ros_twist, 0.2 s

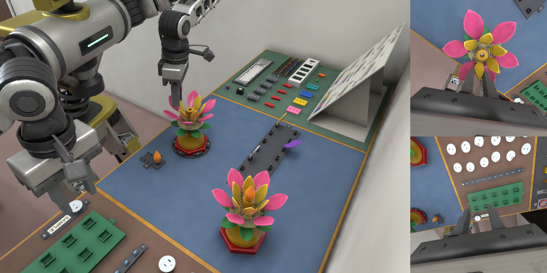R 300 -330 237, 0 0 -100, -21 -98 0, 38. L 274 79 170, -1 -3 -100, 26 -97 3, 19. Base. Camera 607 -522 633, -28 69 -66, 92 39 1

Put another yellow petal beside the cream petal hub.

right_twist: {linear: {x: 0.000, y: 0.000, z: 0.000}, angular: {x: 0.00, y: 0.00, z: 0.00}}
right_gripper: {position: 0.038}
left_twist: {linear: {x: -0.002, y: -0.004, z: -0.033}, angular: {x: -0.02, y: -0.01, z: -0.02}}
left_gripper: {position: 0.017}
cmd_vel: {linear: {x: 0.000, y: 0.000}, angular: {z: 0.00}}
